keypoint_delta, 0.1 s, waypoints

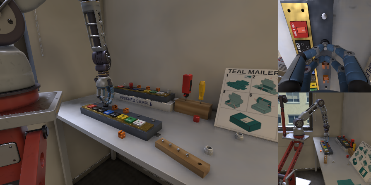R -192 251 761, 4 100 2, 60 -4 80, 5, tips 19 -8 146, 18 12 146, -18 5 146, -18 -6 146. Camera 324, 0 25 97, 100 1 0

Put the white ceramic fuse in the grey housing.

R500505500503500504498501497t500510496i500486494m500484492r500516492
